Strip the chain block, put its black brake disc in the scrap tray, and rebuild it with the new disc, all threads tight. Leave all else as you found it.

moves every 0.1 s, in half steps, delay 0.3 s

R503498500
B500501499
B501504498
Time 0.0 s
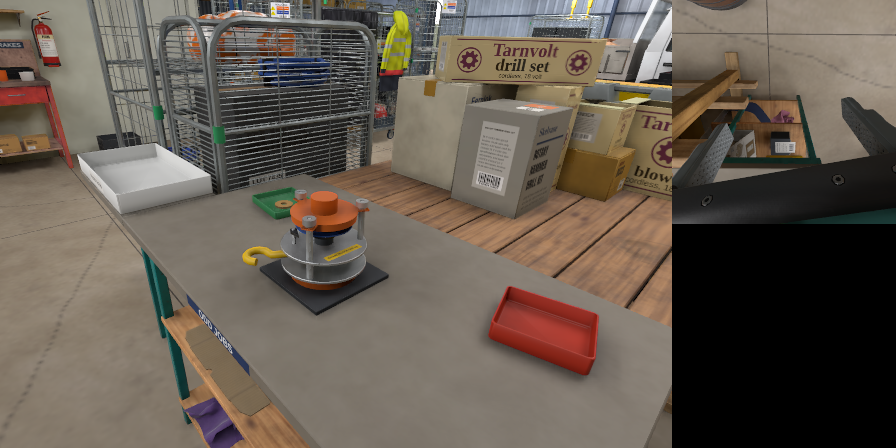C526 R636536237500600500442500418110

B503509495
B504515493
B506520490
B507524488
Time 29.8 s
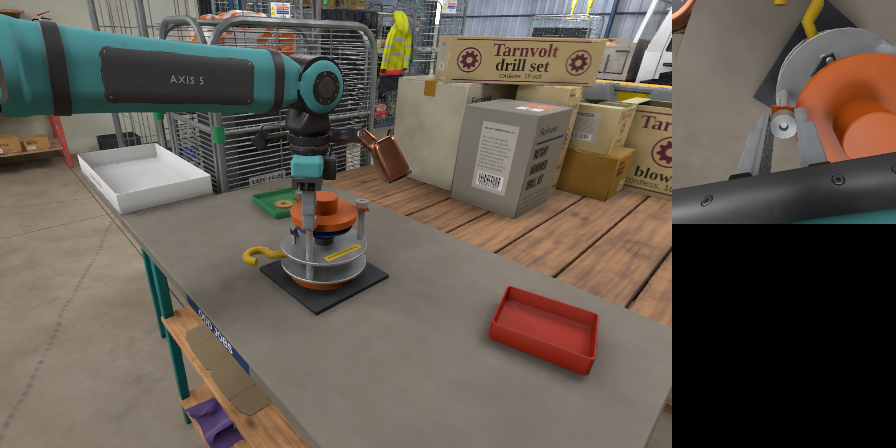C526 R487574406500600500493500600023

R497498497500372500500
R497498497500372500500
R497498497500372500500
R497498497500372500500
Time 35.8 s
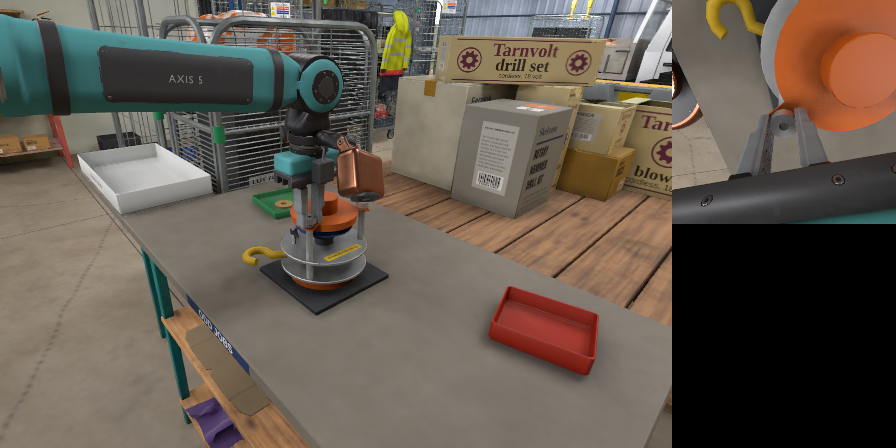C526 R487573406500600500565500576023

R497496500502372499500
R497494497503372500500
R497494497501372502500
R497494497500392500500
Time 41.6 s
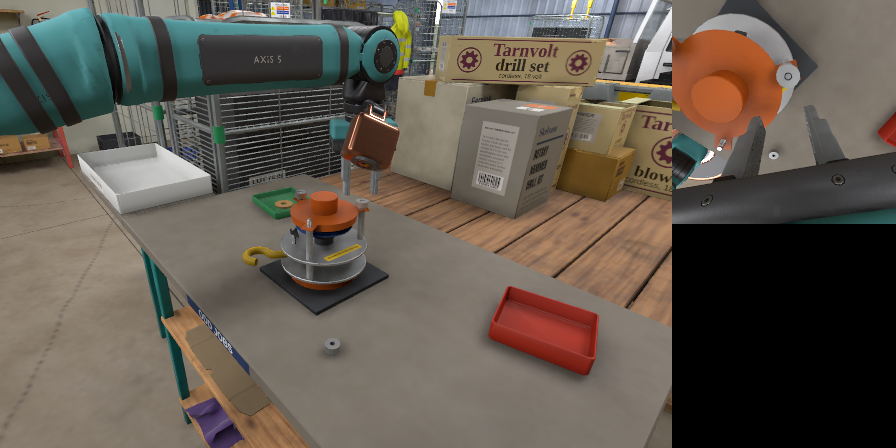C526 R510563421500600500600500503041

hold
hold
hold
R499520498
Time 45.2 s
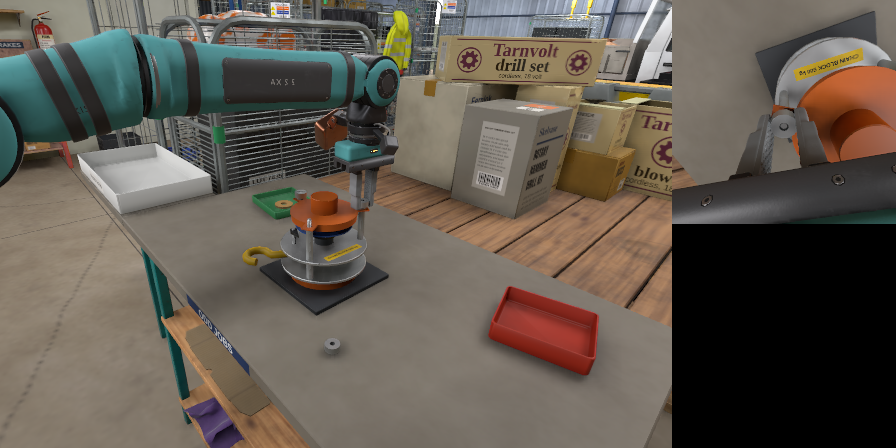C526 R511574427500600500426500433022

R499498498500370500500
R499498498500372500500
R499498498500404500500
R499498498500448500500
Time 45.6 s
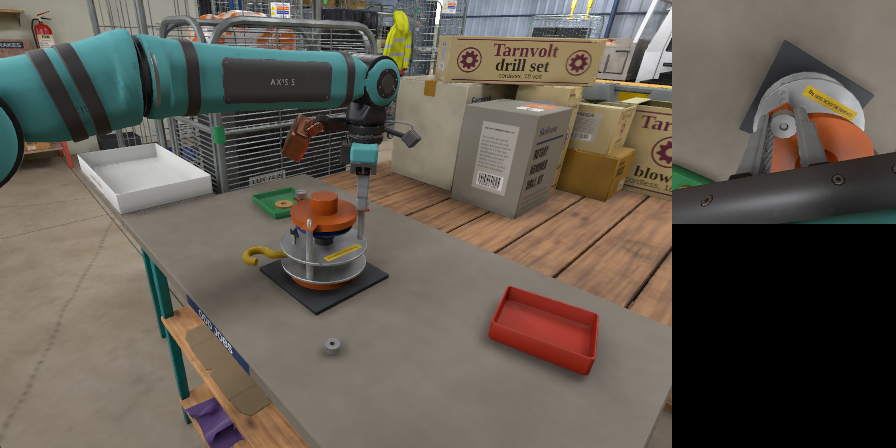C526 R511574427500600500499500400022

hold
hold
hold
R499498498502506499511
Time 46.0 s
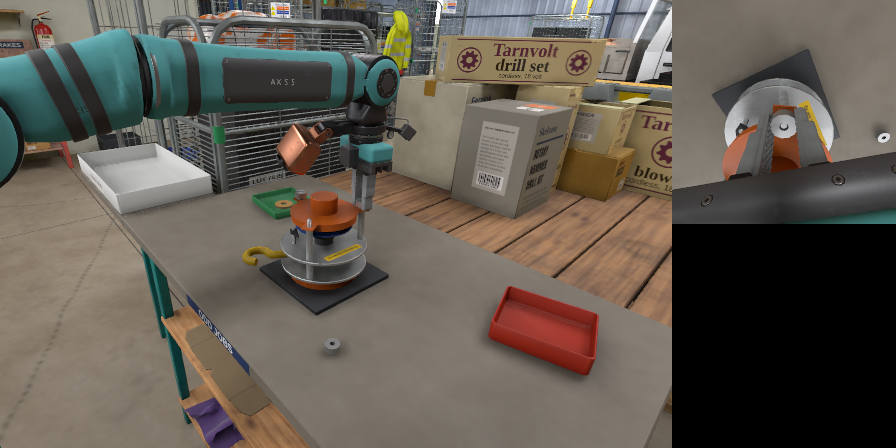C526 R511574427500600500551500414022

R499498498502518499500
R499498498500554500500
R497496500500592500500
R497496500500618500500
R499496498500626500500
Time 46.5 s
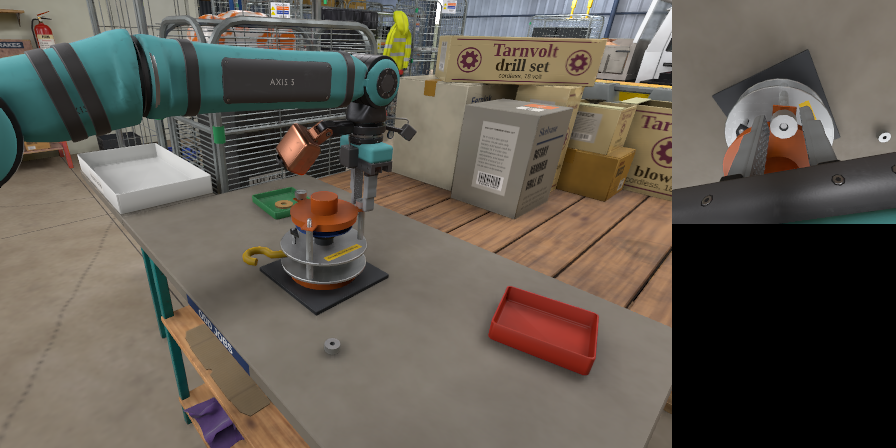C526 R511574427500600500547500412033

R499498498500626500500
R499498498502626499500
R497498500502626499500
R499496498502626499500
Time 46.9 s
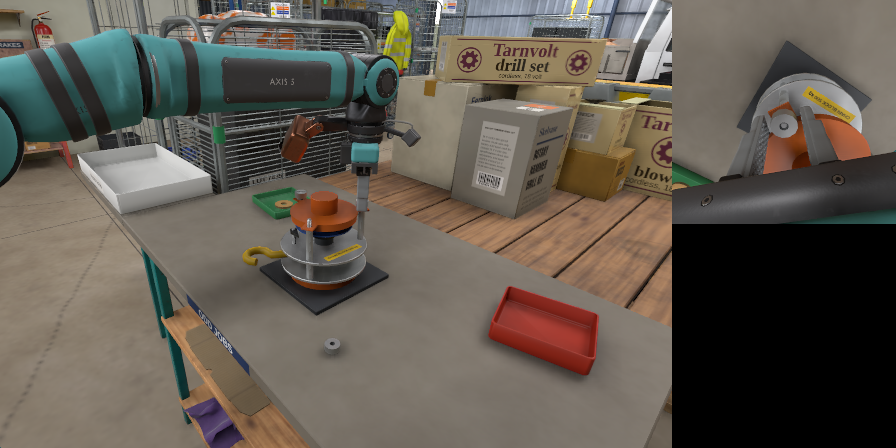C526 R511574427500600500484500401033

R499498498500626500500
R499498498500626500500
R497498500502626499500
R499496498502628499500
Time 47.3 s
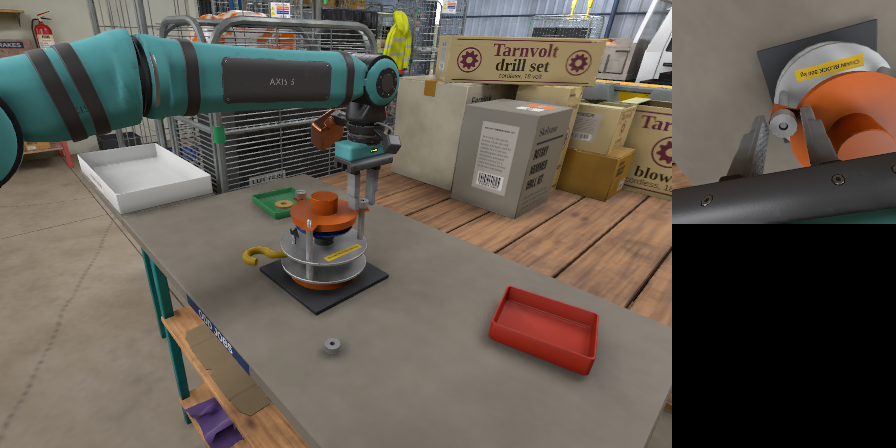C526 R511574427500600500417500443033

R499496498502630499500
R499498498500628500500
R497498500499626498500
R497498500499626498500
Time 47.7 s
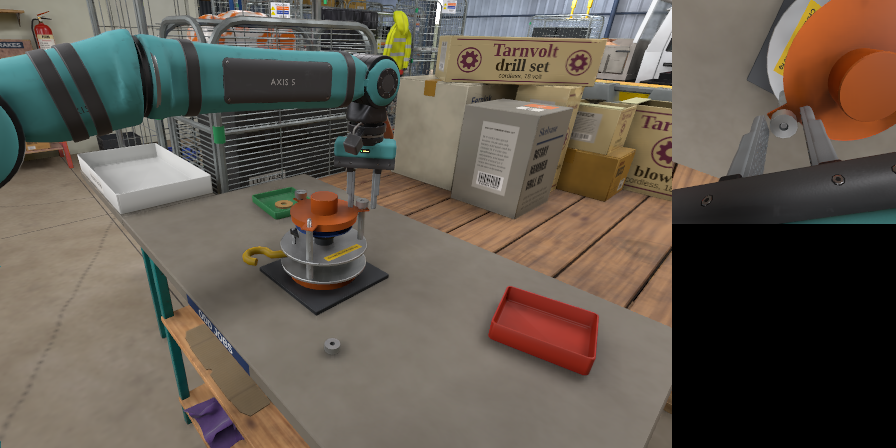C526 R511574427500600500402500521033

R499498498499626498500
R499498498500626500500
R499498498500626500500
R497498500500626500500
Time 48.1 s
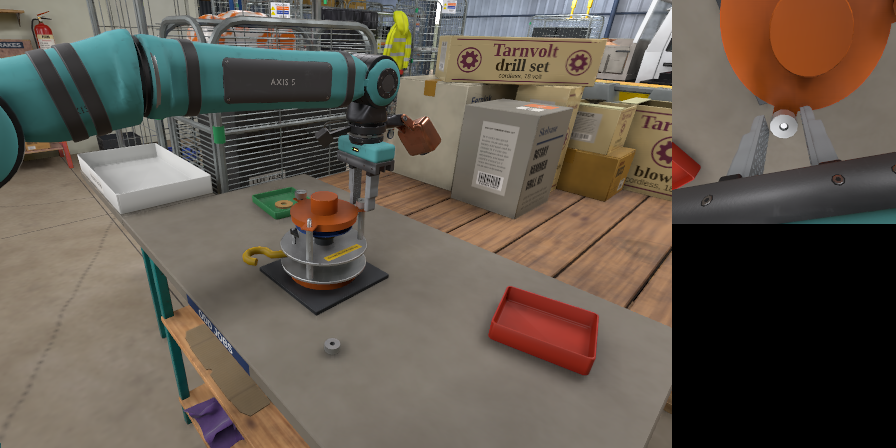C526 R511574428500600500448500585033

R497496500500626500500
R499496498500628500500
R499498498500620500500
R499498498498582501500
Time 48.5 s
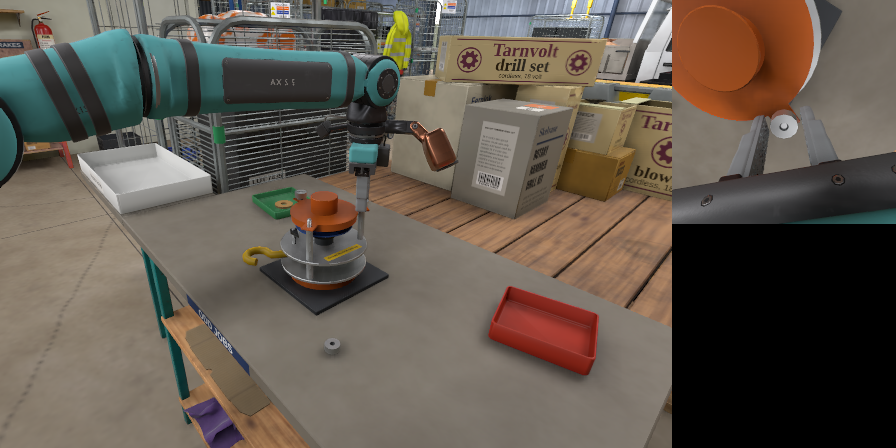C526 R511574427500600500526500597033

R499498498498538501480
R499498498498504501500
R499498498500480500500
R499498498500442500500
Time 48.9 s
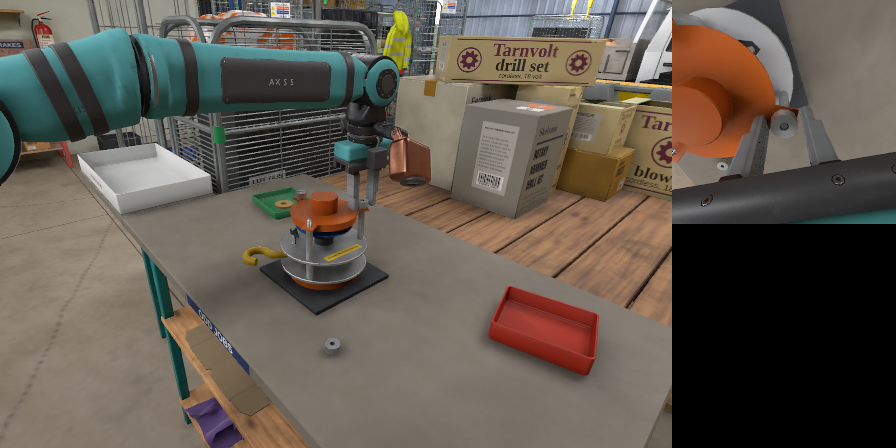C526 R511574427500600501584499554033

R499498498500404500500
R499498498500380500500
R499498498500374500500
R499498498500374500500
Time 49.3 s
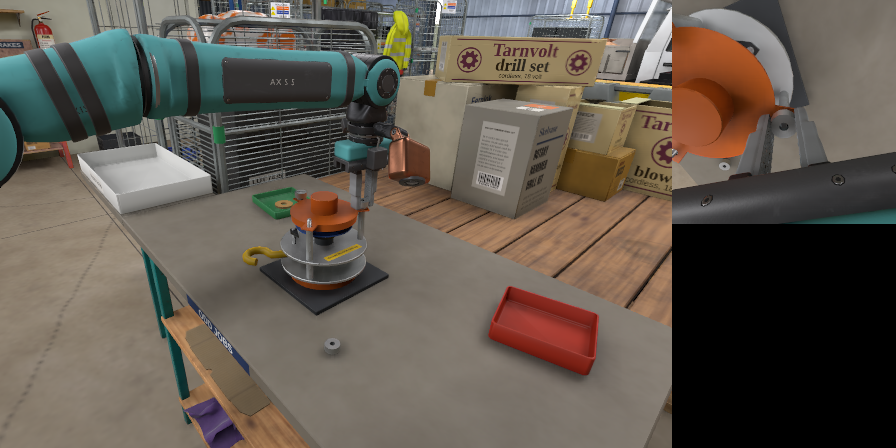C526 R511574427500600500578500562022

R499498498502374499500
R499498498502374499500
R499498498502374499500
R499498498502374499500
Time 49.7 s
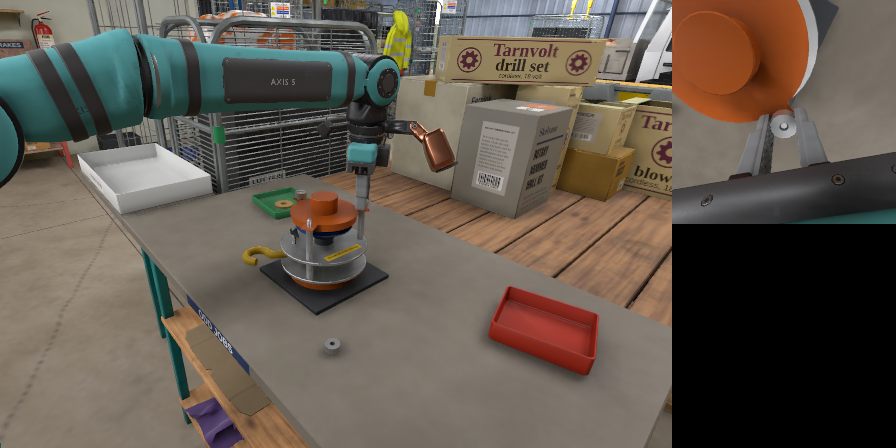C526 R511574427500600500512500599022

R499498498502374499500
R499498498502374499500
R499498498500374500500
R499498498500374500500
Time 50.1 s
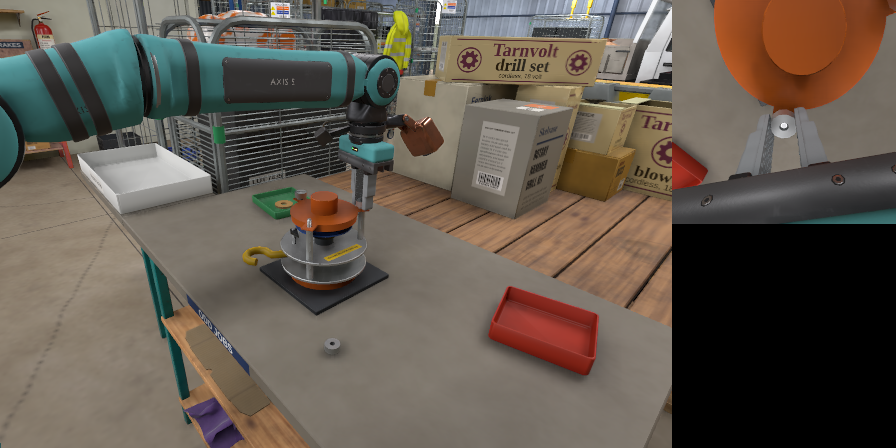C526 R511574427500600500437500577022

R499498498500374500500
R499498498500374500500
R499498498500374500500
R499498498500374500500
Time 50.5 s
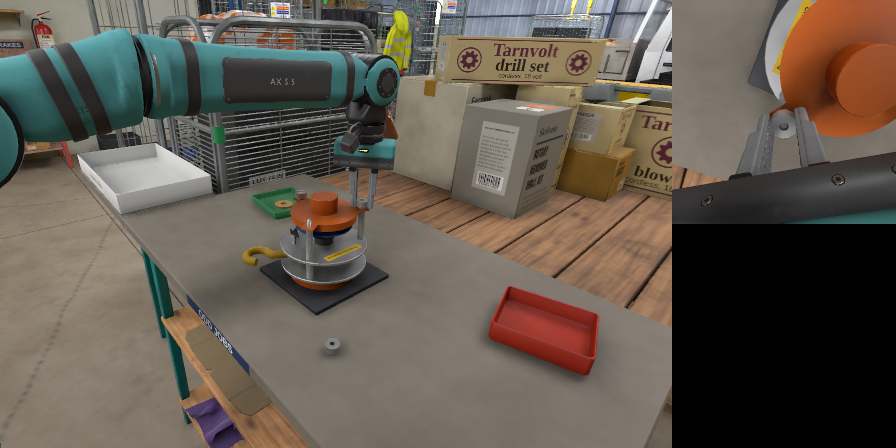C526 R511574427500600500400500508022

R499498498500374500500
R499498498500374500500
R499496498500374500500
R499494498500374500500
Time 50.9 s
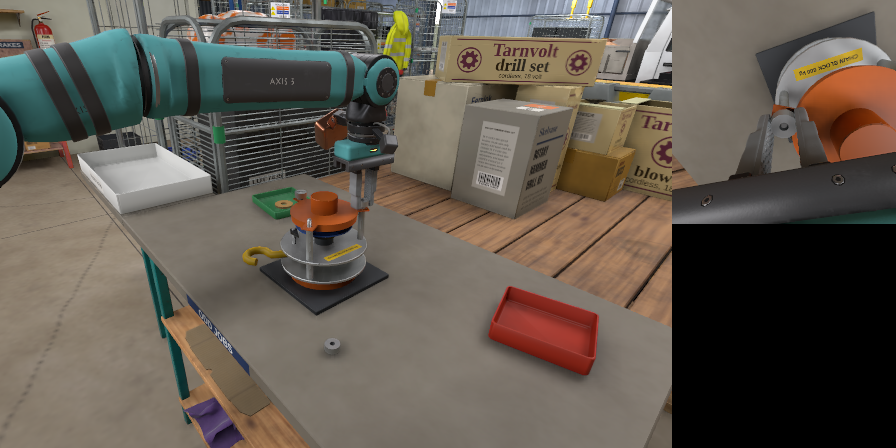C526 R511574427500600500425500433022

R499494498500374500500
R499492498500380500500
R499492498500418500500
hold
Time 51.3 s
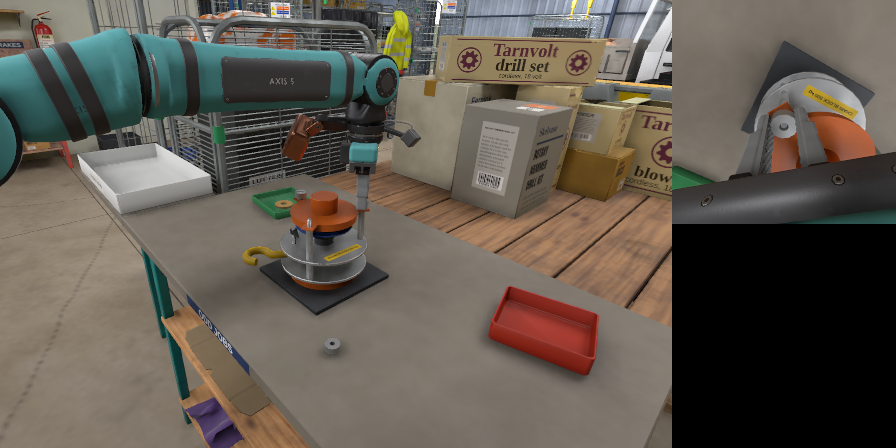C526 R511573427500600500496500400022

R499492498500492500500
hold
hold
R499492498500506500511
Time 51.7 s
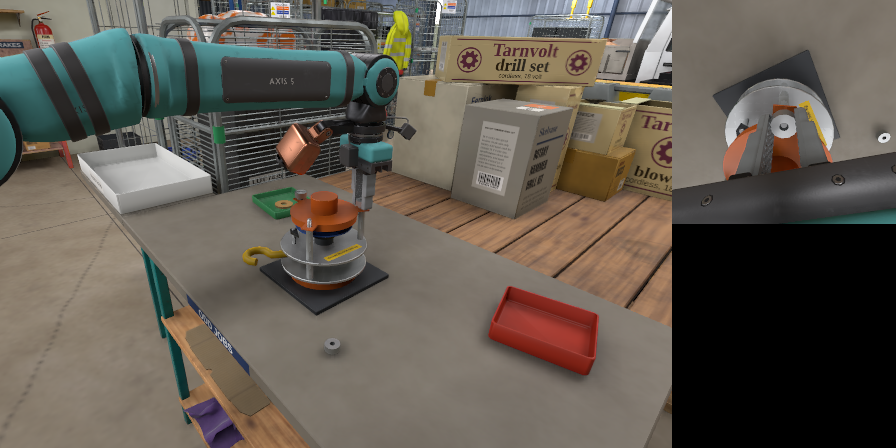C526 R511573427500600500550500413022

R499492498500518500500
R499496498500554500500
R498502501500592500500
R497502500500618500500
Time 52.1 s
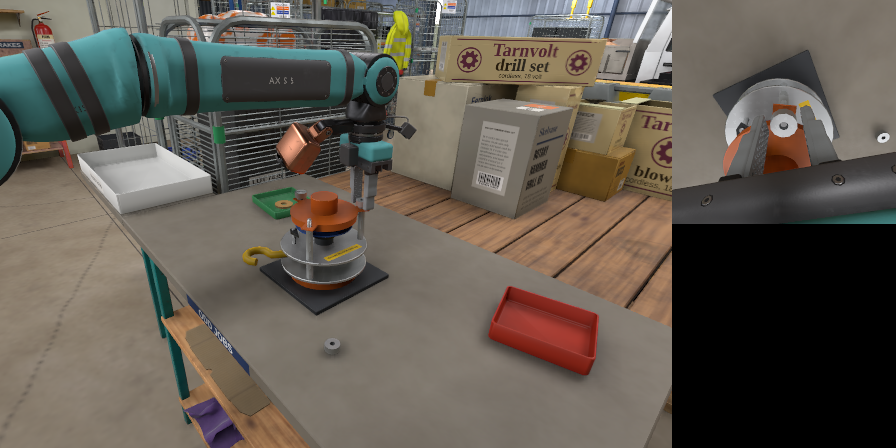C526 R511573427500600500549500413033

R497500500501624502500
R499500498501626502500
R499500498500626500500
R499500498500626500500
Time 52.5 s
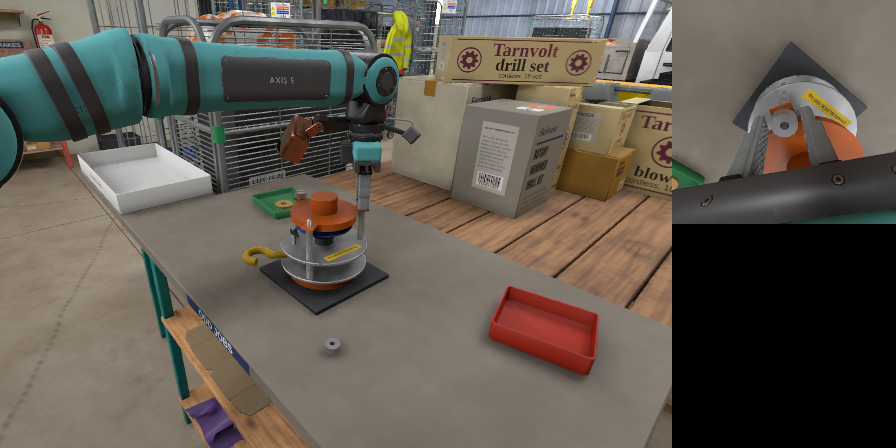C526 R511573428500600500493500400033

R499498498502626499500
R499498498502626499500
R499498498502626499500
R497498500500626500500
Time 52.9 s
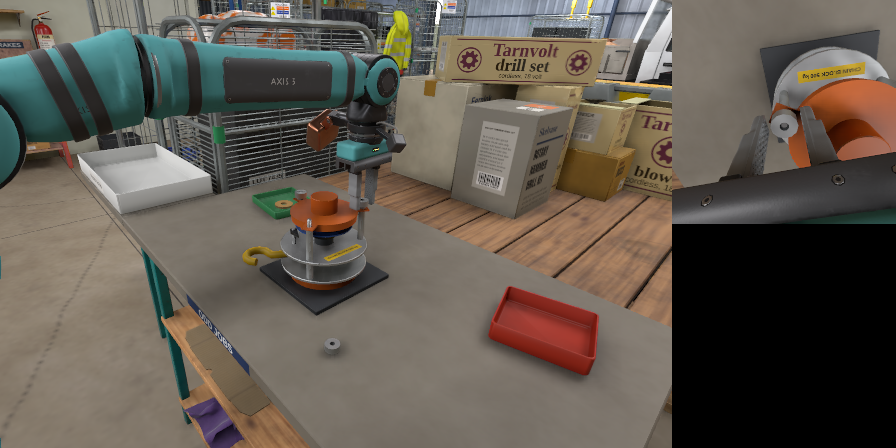C526 R511573428500600500424499436033

R499498498500628500500
R499496498500628500500
R499496498500628497500
R497496500499628498500
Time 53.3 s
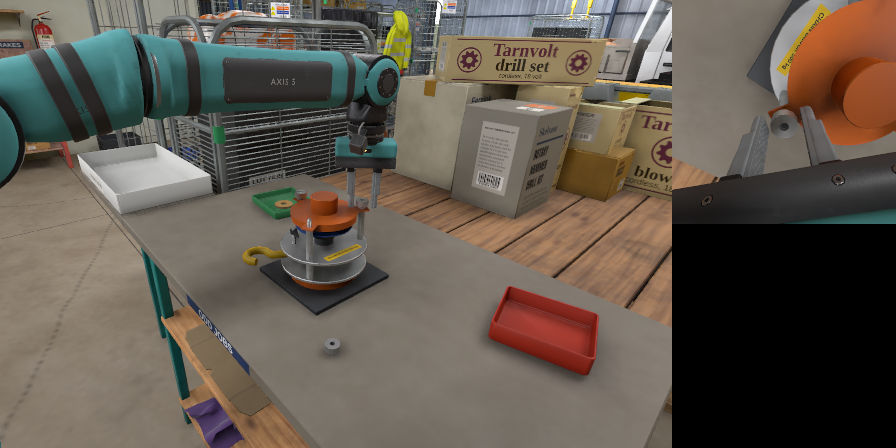C526 R511574427500600500401500511033

R497498500499626498500
R499498498500626500500
R499498498500626500500
R497498497500626500500
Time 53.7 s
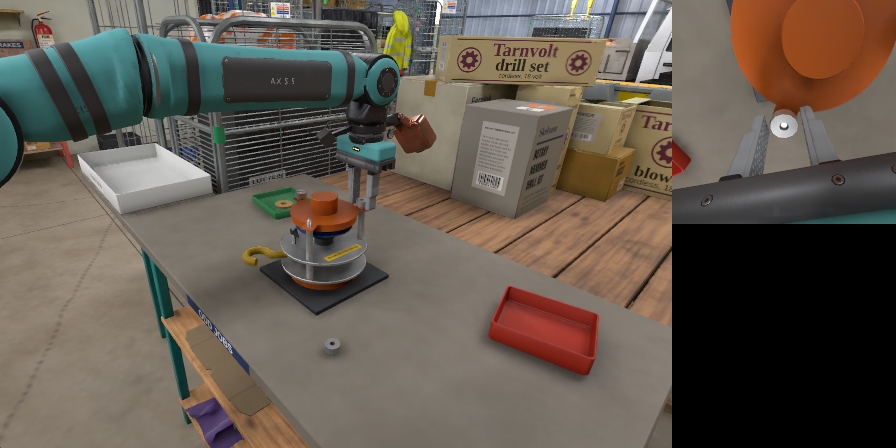C526 R511573427500600500440500580033

R497498500499626498500
R497498500499626498500
R497496500500628500500
R499498498500618500500
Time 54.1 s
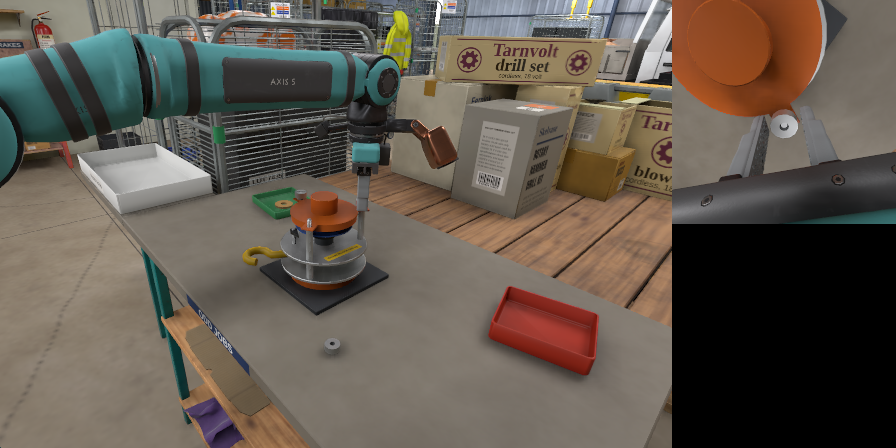C526 R511574427500600500516500599033

R499498498500582500500
R499498498498538501479
R499498498498504501500
R499498498500480500500
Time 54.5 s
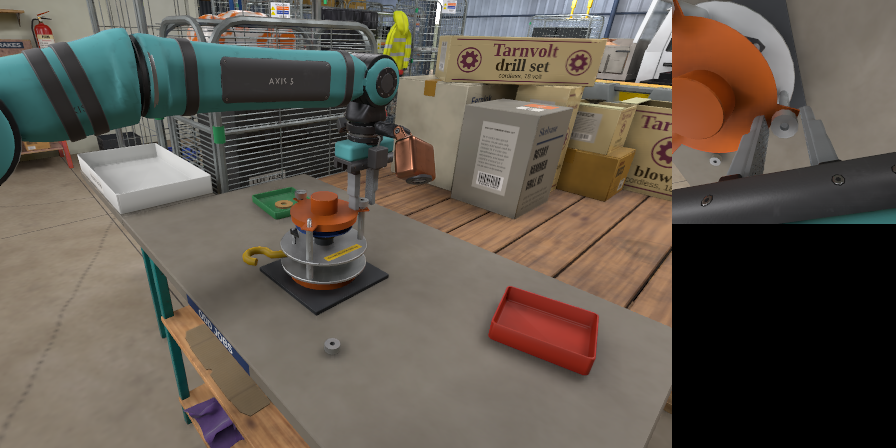C526 R511573427500600500581499559033

R499498498500442500500
R499498498500404500500
R499498498500380500500
R499498498500374500500
